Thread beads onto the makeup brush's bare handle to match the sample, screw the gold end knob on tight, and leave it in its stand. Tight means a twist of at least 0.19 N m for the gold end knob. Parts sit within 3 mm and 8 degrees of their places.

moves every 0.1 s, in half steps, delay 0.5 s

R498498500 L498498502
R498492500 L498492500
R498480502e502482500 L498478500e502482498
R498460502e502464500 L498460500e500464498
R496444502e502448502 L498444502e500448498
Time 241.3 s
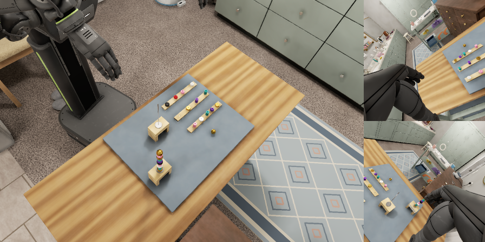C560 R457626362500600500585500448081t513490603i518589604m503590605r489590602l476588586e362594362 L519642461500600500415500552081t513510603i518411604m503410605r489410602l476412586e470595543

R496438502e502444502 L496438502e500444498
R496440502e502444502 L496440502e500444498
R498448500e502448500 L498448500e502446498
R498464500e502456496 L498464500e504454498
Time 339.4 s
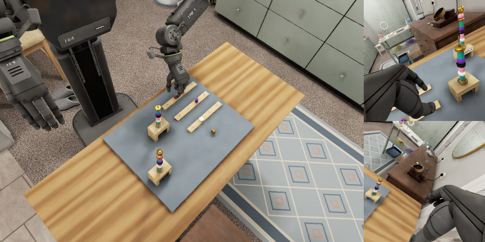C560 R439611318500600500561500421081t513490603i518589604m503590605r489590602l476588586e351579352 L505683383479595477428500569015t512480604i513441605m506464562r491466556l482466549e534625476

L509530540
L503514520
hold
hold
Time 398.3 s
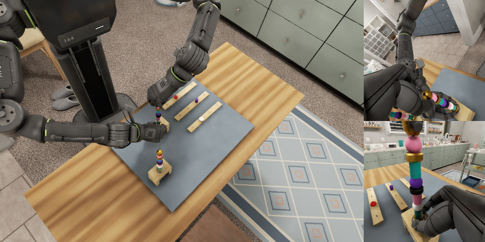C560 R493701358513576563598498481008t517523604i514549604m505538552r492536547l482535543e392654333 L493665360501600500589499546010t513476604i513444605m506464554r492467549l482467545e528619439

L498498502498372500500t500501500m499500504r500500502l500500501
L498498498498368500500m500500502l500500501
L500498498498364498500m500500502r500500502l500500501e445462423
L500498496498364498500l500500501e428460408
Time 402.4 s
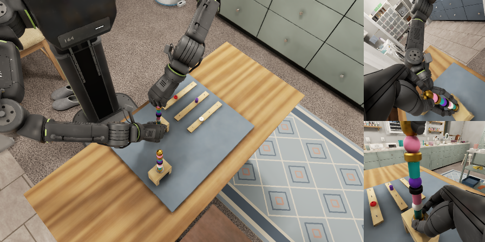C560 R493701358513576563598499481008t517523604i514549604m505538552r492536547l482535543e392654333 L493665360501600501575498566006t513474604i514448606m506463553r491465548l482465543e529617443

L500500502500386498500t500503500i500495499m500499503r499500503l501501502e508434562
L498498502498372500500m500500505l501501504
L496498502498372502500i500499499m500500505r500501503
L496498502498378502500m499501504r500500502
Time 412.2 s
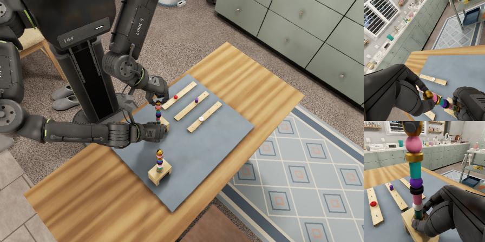C560 R493701358513576564598498481008t517523604i514550605m505538552r492536547l482535543e392654333 L493665360500600500401500486007t513475604i513448605m505463561r492466554l482467549e490582418

L502500502498634500500e588570584
L502500502498632500500i502513495m500500498r500500498l500499499
L502500502498628500500m500500498r500499498l500499499e563586550
L504500500498626502500
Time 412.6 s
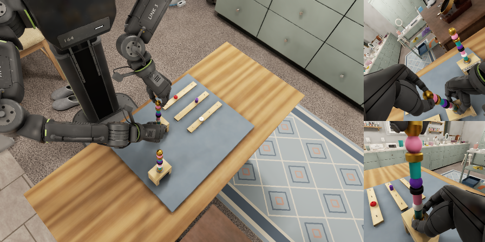C560 R493701358513576563598498481008t517523604i514549604m505538552r492536547l482535543e392654333 L493665360500600501414500551007t513475604i513448605m505463558r492466552l483467547e506583431

L504500500498626502500
L502500500500630504500
L502500500500632504500
L498500500500630504500t499491497i502511496r500499499l500499500e491574430
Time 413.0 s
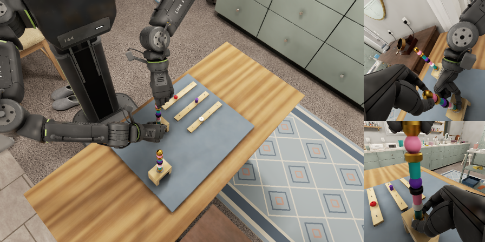C560 R493701358513576563598498481008t517523604i514549604m505538552r492536547l482535543e392654333 L493665360501600501485499599006t513474604i513447605m505463555r492466549l482467544e522594445

L498500500500596504500t500496499i501504499
Lt500501500i500499500r500501500l500501500
L500500502500516502500t500501500i500499500r500501501l500501500
L500500502500496500500t500502500i500499500
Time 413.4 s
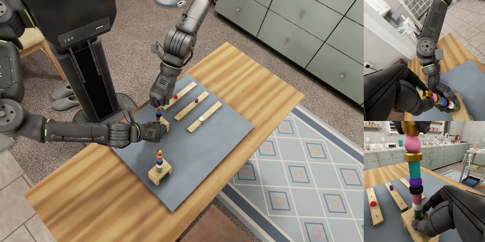C560 R493701358513576563598498481008t517523604i514549604m505538552r492536547l482535543e392654333 L494665360502600501555498584006t513474604i513447605m505463553r492465548l482466544e529610448

L500500502500458500500t500503500i500499500
L500500502500418500500i500499500e513466551
L500498502500384500500
L500498502498372500500e493408551
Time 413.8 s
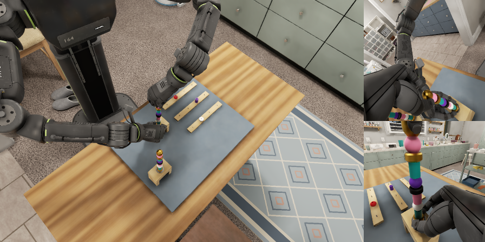C560 R493701358513576564598499481008t517523604i514549604m505538552r492536547l482535543e392654333 L493666359501600500591499540007t513474604i513446605m505463553r492465547l482466543e528619439

L498498502498370500500
L498498502498374502500e466404506
L496498502498374502500e467432484
L498498500498372500500
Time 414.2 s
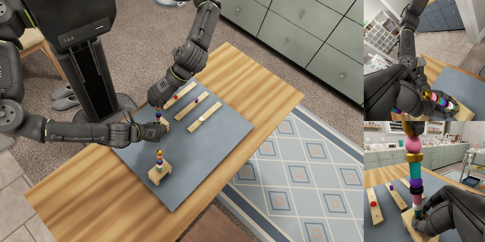C560 R493701358513576564598498481008t517523604i514549604m505538552r492536547l482535543e392654333 L494666360501600501584499555011t513477604i513444605m505463553r492466548l482467544e529618442

L500498498498368498500
L500498498498364498500i500501499e445462421
L500498498498364498500e426456409
L498498498498364498500e399442402
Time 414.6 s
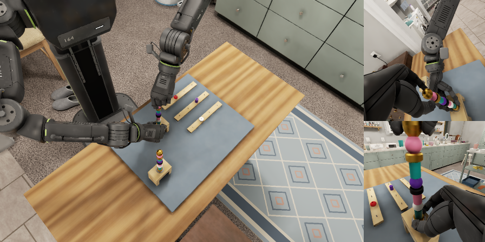C560 R493701358513576563598498481008t517523604i514550605m505538552r492536547l482535543e392654333 L494666360501600501525499597012t513477604i513443605m505463553r492466548l482467544e526602448

L498498500500364498500m500500502r500500501l501500501e385444401
L498498500502364498500t499501500i500499501m500500505r500501502l500500501e374452406
L500498500502364498500r500500505l500501504e374468412
L498498500502366498500t499502501i500499501m500500502r500500503e377486420
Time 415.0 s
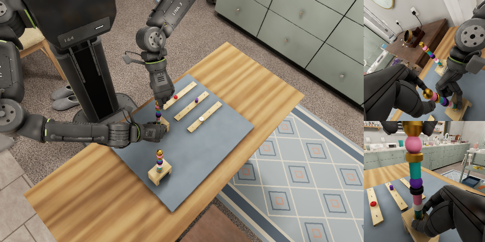C560 R493701358513576563598498481008t517523604i514549604m505538552r492536547l482535543e392654333 L493666360499600501452499588012t513478604i513443605m505463553r492466548l482467544e520594441

L496498500500396498500m500500502r500501503e404496440
L496498500500440500500r500500502l501500501
L498500500500476500500m500500502l501500501
Lm500500502l500500502
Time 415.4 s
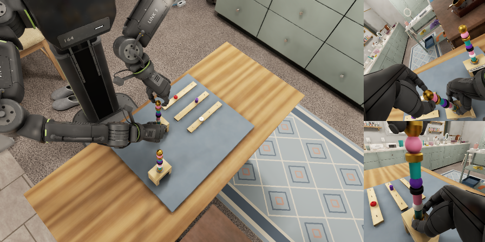C560 R493701358513576563598498481008t517523604i514550605m505538552r492536547l482535543e392654333 L493666360499600500404499528012t513478604i513443605m505463555r492466549l482467544e503585425

Lr499500501
Lm500500502
L500500502t500494500i500505500m500500502r500500501
L500500504500502500500t500493500i500506500
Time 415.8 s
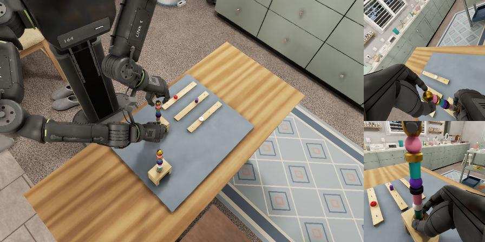C560 R493701358513576564598498481008t517524604i514550605m505538552r492536547l482535543e392654333 L493665360501600499406500466015t512480605i513442606m505463559r492467553l482468548e486583415

Li500506500
L500498502500504500500t500498500i501507500
L500498502500516502500t501494498i501505498e514500507
L502500502500554502500t501488496i502510496m500500499r500500499l500499499e536494526
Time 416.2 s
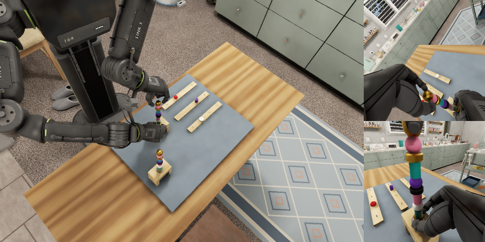C560 R493701358513576563598498481008t517523604i514550605m505538552r492536547l482535543e392654333 L493665360501600500407500463015t512480605i513442606m505463561r491466555l482468550e486583414

L502500502500594500500t501483494i502514494m500500497r500500497l501500498
L502500502500622500500t501483495i503515495l501499498e574488565
L500498504500632500500m500500497l501499498e603510577
L500498502500634500500t500484495m500500497r500500498l501500498
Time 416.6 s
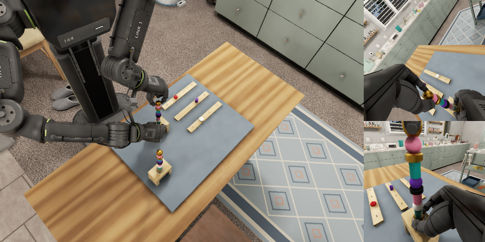C560 R493701358513576563598498481008t517523604i514550605m505538552r492536547l482535543e392654333 L493665360501600500407500464008t513476605i513447606m506463562r492466555l482468550e486583414

L500498502498634502500i501516494r500500498l500500498e620546592
L500498502498634502500
L500500502498632502500t501485495m500500497r500500498l500500498
L502500502498632500500e586570583
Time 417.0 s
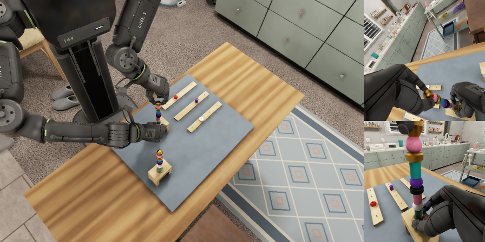C560 R493701358513576564598498481008t517524604i514550605m505538552r492536547l482535543e392654333 L493665360500600500400500506006t513474605i513448605m506463560r492466553l482467548e493581421

L502498502498632500500r500500498l500499498
L502498502498630500500m500500498e563588550
L502498500498626502500
L502500498500626502500m500499499r499499499l500499499
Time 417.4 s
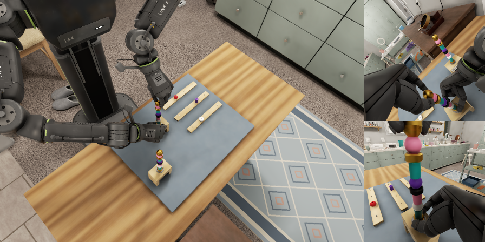C560 R493701358513576563598498481008t517523604i514549604m505538552r492536547l482535543e392654333 L493665360500600501442499581005t513473605i513447605m506463557r492466551l482467545e512586436

L502500498500630504500
L500498500500634504500
L498498500498628504500t500489496i502512496e492572434
L498498500498592504500t500496499i501504499
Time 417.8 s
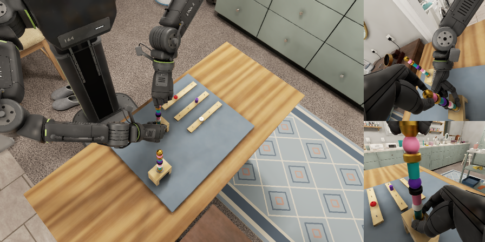C560 R493701358513576563598498481008t517523604i514549604m505538552r492536547l482535543e392654333 L493665360502600501514499599006t513473605i513447605m506463554r492466549l482466543e524597448

Lt500501500i500499500
L498498502500514500500t500501500i500499500
L500500504500492500500t500502500i500499500
L500500504500454498500t500502500i500499500e508478528
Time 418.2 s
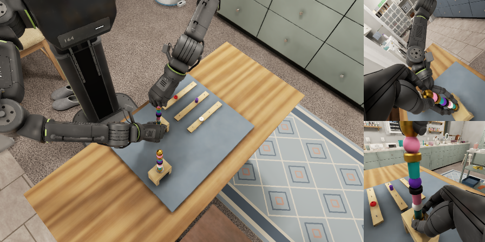C560 R493701358513576563598499481008t517523604i514549604m505538552r492536547l482535543e392654333 L494666360502600501571498570006t513473605i513447605m506462553r491466548l482465543e530615445

L502500502500412498500t500505500i500496500m500500501r500500501l500500501
L500500502500382498500i500496499m500500502l501502502
L498498502498372500500m500502506r500501505l501502504e491408549
L498498502498372502500i500500499m500502506r500501504l500501503
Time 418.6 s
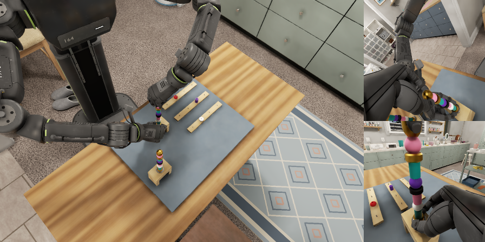C560 R493701358513576563598498481008t517523604i514549604m505538552r492536547l482535543e392654333 L493665360500600500593500537009t513475605i512445606m506462553r491466548l482465543e528620439

L496498502498376502500i500501500m500501506e466406504
L496498502498374502500r500500502l500500501e467436482
L498498498498370500500l500500501
L500498496496366500500i500501500m499499501r500500502l500500501
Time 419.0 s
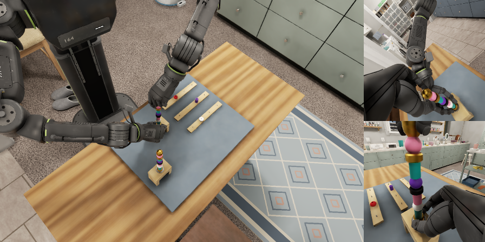C560 R493701358513576563598498481008t517523604i514549604m505538552r492536547l482535543e392654333 L494666360502600501564498577015t513479605i512441605m506462555r491466549l482466544e529614446

L500498496496364498500l500500501e445462417
L500498498498364498500r500500502l500500501e426456407
L498498498500364498500m500500501l500500501e397440400
L498500500502364498500l501500501e381444401
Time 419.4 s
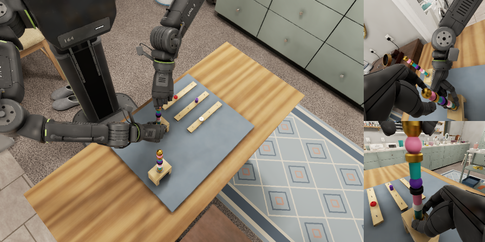C560 R493701358513576563598498481008t517523604i514549604m505538552r492536547l482535543e392654333 L493666361500600502497498600015t513480605i512441605m506464561r491467553l482467547e525599448

L498498500502364498500l501500501e372452406
L500498502502364498500e374470414
L498498500502368498500l500500501e381486422
L496498500502400500500e408496442
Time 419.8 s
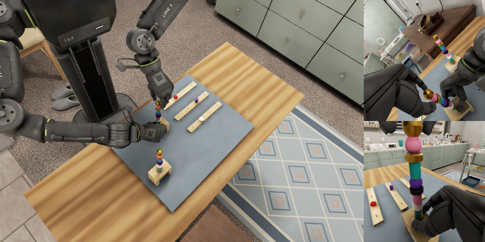C560 R493701358513576563598499481008t517523604i514549604m505538552r492536547l482535543e392654333 L493666360499600500427499569015t513480605i513441605m505463562r492467555l482467548e517592437

L496498500500444500500
hold
hold
L500500502
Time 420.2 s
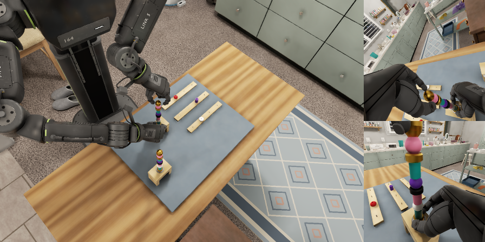C560 R493701358513576563598498481008t517523604i514549604m505538552r492536547l482535543e392654333 L494666360500600500400500497015t513480605i513441605m505464562r492467556l482467549e497584422

hold
Lt500495500i500504500
R498516506 L500500500
R498518506 L500500500500502500500t499495500i500504500
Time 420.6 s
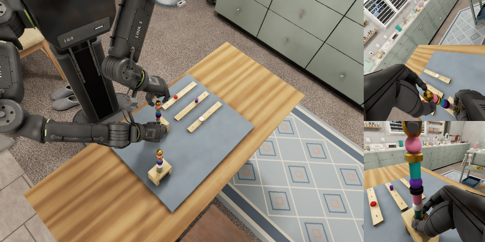C560 R493701358513576563598498481008t517523604i514549604m505538552r492536547l482535543e392654333 L493665360500600500407500463015t513480605i513441605m505464562r492467556l482467550e486583415

Lt499495500i500504500
R498520506 L500500500500520500500t500495500i500504500e516504507
L502500500500558500500t500499500i500501500
L502500502500598500500t501494498i501506498m500500499r500499499
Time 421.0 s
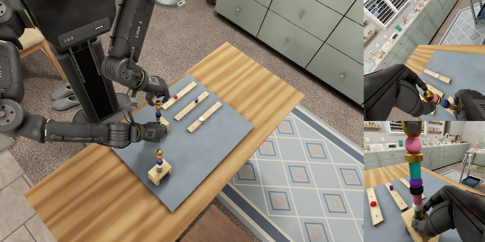C560 R493701358513576563598498481008t517523604i514549604m505538552r492536547l482535543e392654333 L493665360500600500407500464012t513478605i513443605m505464562r492467556l482467550e485583414

L502500502500622500500t501489496i502512496m500500497r500500498l500500498e579490567
L502500504500632502500t501484494i503515495r500500497l501500498e611514579
L502500502500634502500m500500497
L502500502500634502500t499486495m500500497r500500498l501500498e622548592
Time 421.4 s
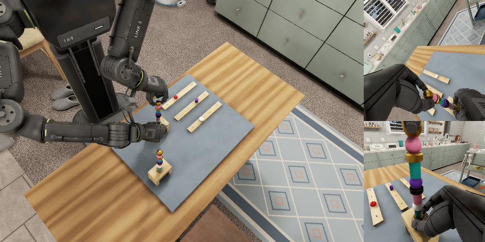C560 R493701358514576564598498481008t517523604i514549604m505538552r492536547l482535543e392654333 L493665360500600500405500469007t513474605i512445606m505464562r492467556l482467550e486583415

L500500502498634500500r500500498
L502500502498634500500m500500497r500500498l500500498
L502500502498634502500e586568583
R496520506 L502500502498632502500i501515495m500500497r500500498l500500498
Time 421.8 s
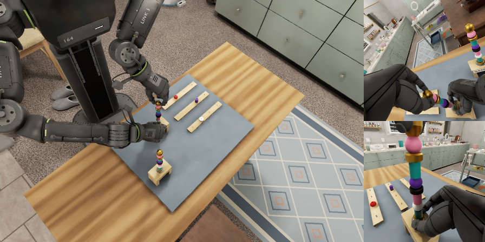C560 R493701358514576563598498481008t517523604i514549604m505538552r492536547l482535543e392654333 L493665360500600501407500537005t514473604i513446605m505463560r492467553l482467548e497581424

L504500500498628502500e561586546
L504500500498626502500
L504500500498626502500m500499498r500499498l500499498
L504500500500630502500
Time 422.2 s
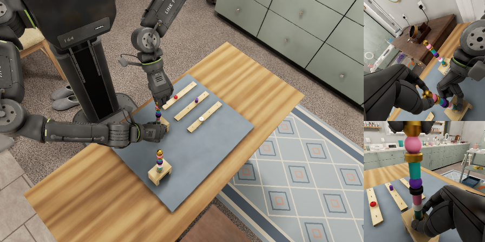C560 R493701358514576563598498481008t518523604i514549604m505538552r492536547l482535543e392654333 L493665360501600501460499592005t513472604i514446605m505463556r492467551l482467546e516589439

L502500500500634504500
L500500500500626504500t499490497i502511497e489568429
L498500500500588506500t499497499i500503499
Lt499501500i500499500m500500501r500500501l500500501
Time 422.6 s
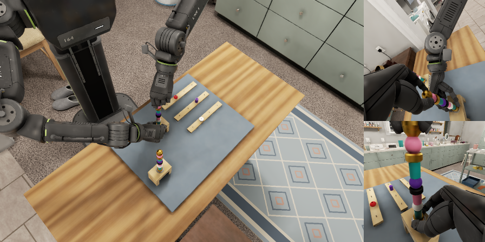C560 R493701358514576563598498481008t518523604i514549604m505538552r492536547l482535543e392654333 L493665360502600501533499594005t514472604i513446605m505463554r492467549l482467545e526601448

L500500500500512502500t499502500i500499500
L500500500500492502500t499500500
L500500500500464500500t499500500
L500500502500436500500t499504500i500496500
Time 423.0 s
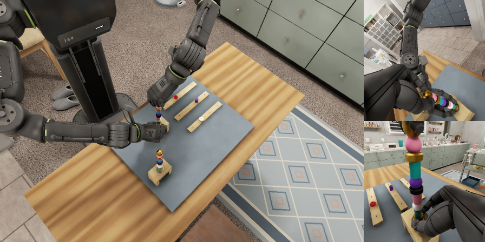C560 R493701358514576563598498481008t518523604i514549604m505538552r492536547l482535543e392654333 L493665360502600500588498547006t515472604i513446605m505462552r492466548l482466543e529617442

L502500502502416502500t499508500i500495500m500501504r500500502l500500501e511464549
L502498502502410504500m500501505r500502503
L502498500505410510500t499504500m500500505r500500505l501502503e498446534
L502500500509410515500m500500505l501502503
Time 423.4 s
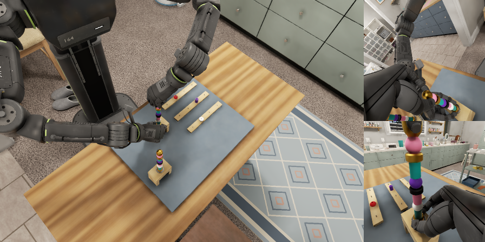C560 R493701358514576563598498481008t518523604i514549604m505538552r492536547l482535543e392654333 L493665360500600500592500538009t514474604i513445605m505462553r492466549l482466544e528619439

L502500500510410525500m500500504r500499503
L504500502510412535500e491458519
L506500504507414544500r500500501l500500502
L508502503503416552500m500500501
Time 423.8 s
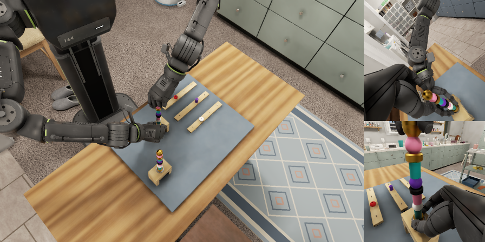C560 R493701358514576563598498481008t518523604i514549604m505538552r492536547l482535543e392654333 L493665360500600501564499577017t513481605i513440605m505463557r492467551l482466545e530614446

L508502505496418558500e511506539
L509504507488420561500e521534551
L507506510480424563500e530566560
L505508510474428564500e532600564
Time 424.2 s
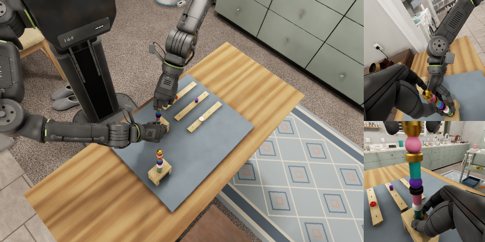C560 R493701358514576563598498481008t518523604i514549604m505538552r492536547l482535543e392654333 L493666360487599503524500597018t513482605i513439605m505464562r492466555l482468548e528606450

L503508510466432564500
L503508510460434561500
L503508510453436555500
L503508510451438549500
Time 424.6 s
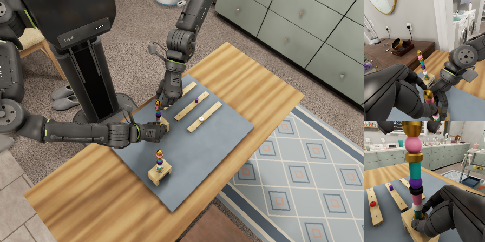C560 R493701358514576563598498481008t518523604i514549604m505538552r492536547l482535543e392654333 L494666360455588485470501595018t513482605i513439605m505464562r492466555l482468549e530605456

L501506508449442541500
L498506506448446535500e467646516
L496506504450450529500e454650507
L496508504454454525500e440650500
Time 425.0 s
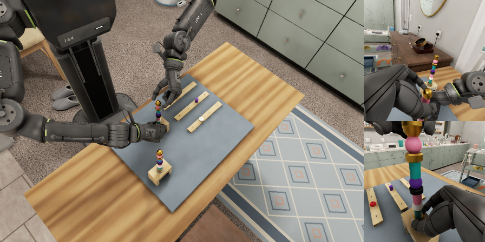C560 R493701358514576563598498481008t518523604i514549604m505538552r492536547l482535543e392654333 L493666361440562449435500576018t513482605i513439605m505464562r492466555l482468549e535625467

L496508504459458519500e435634494
L496506502467462512500e433618490
L496504502476466508500e435598486
L498504500484472505500e441580486
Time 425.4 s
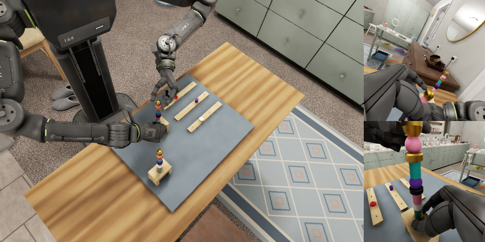C560 R493701358514576563598498481008t518523604i514549604m505538552r492536547l482535543e392654333 L493666361451530418414501551018t513482605i513439605m505464562r492466555l482468549e532649473

L500504500492480503500
L500504500496490502500
hold
L500500500
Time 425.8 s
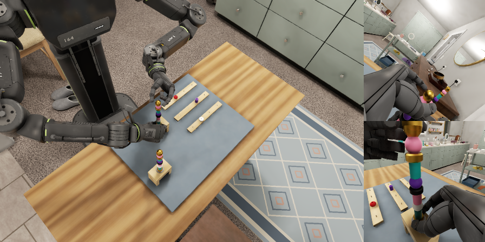C560 R493701358514576563598498481008t518523604i514549604m505538552r492536547l482535543e392654333 L493666361468507406405501533018t513482605i513439605m505464562r492466555l482468549e523671473

hold
hold
hold
Lt500496500i500503500
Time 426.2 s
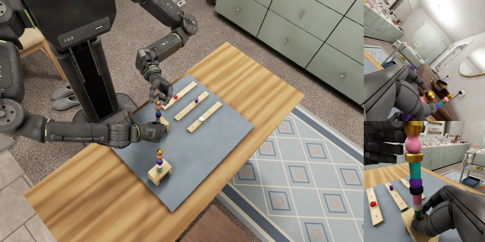C560 R493701358514576563598498481008t518523604i514549604m505538552r492536547l482535543e392654333 L493667361480500402402500520018t513482605i513439605m505464562r492466555l482468549e515681471

Lt500495500i500505500
Lt500495500i500505500
Lt500495500i500505500
Lt500496500i500505500
Lt500496500i501505500
Lt500499500i500502500
Lt502481493i503519492m500500499r500500499
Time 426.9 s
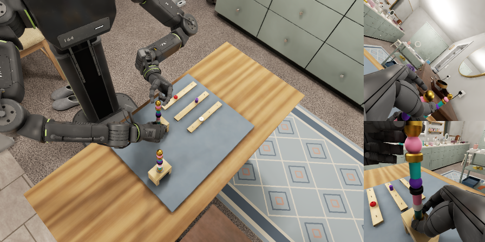C560 R493701358514576563598498481008t518523604i514549604m505538552r492536547l482535543e392654333 L493667361480500402402500520014t513479605i513442605m505464562r492466555l482468549e515681471

Lt505465481i507534480m500500497r500500498l500499498
Lt507457471i510540470r500500497l501500498
Lt506458472m500500497l501500498
Li510540470m500500497r500500498l501500498
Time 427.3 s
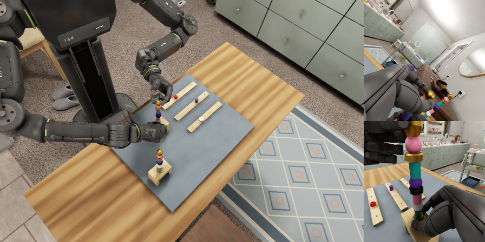C560 R493701358514576563598498481008t518523604i514549604m505538552r492536547l482535543e392654333 L493667361480500402402500520007t513475605i513447606m505464562r492466555l482468549e515681471

Lt506461474i510542470r500500498l500500498
Lm500500497r500500498l500500498
hold
Li510543469m500500497r500500498l500499498
hold
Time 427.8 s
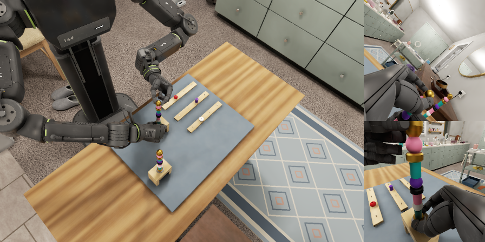C560 R493701358514576563598498481008t518523604i514549604m505538552r492536547l482535543e392654333 L493667361480500402402500520003t513470603i513447605m505463559r492466552l483467547e515681471

L502500500500506500500e501498510
L504500500500516500500t506462475m500499498r499499499l500499499e501496522
L506500500500524500500e504492534
L506500500500530500500e506488538
L506502498500534500500e508484536
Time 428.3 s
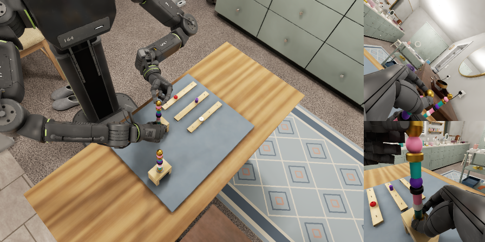C560 R493701358514576563598498481008t518523604i514549604m505538552r492536547l482535543e392654333 L493667361480500402402500520003t513470603i513446605m506463555r492466550l482467545e515681471

L508502497500536500500r500499499l500499499e510482533
L508502497500538500500e512480527
L506500498500540500500e515478521
L506500496500542500500
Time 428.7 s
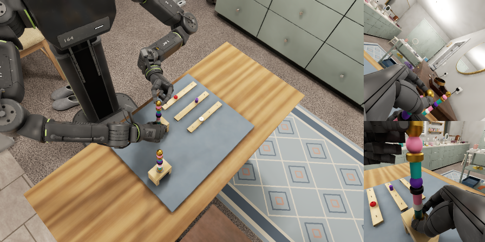C560 R493701358514576563598498481008t518523604i514549604m505538552r492536547l482535543e392654333 L493667361474500404404500526003t513470603i513446605m506462553r492466548l482466543e515681474

L506500496500544500500e524466506
L506500496500544500500
L506500496500544500500
L504500494500546500500
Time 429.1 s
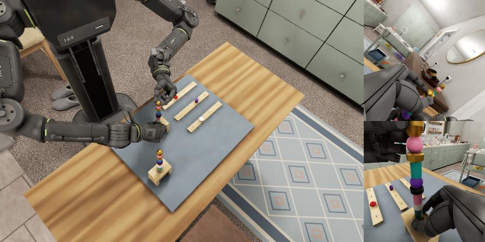C560 R493701358514576563598498481008t518523604i514549604m505538552r492536547l482535543e392654333 L493667361455500411411500545003t513470603i513446605m506462552r491465547l482465543e517678480

L506500494500546500500e542432471
L506500494500546500500
L506500494500546500500
L504500494500546498500
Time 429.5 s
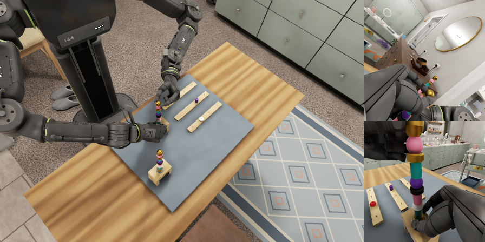C560 R493701358514576563598498481008t518523604i514549604m505538552r492536547l482535543e392654333 L494667361434500425425500566003t513470603i513446605m506462552r492465547l482465542e521673481

L502500494500544498500
L502500494502544498500
L500500494502544500500e510466437
L499500492502542500500
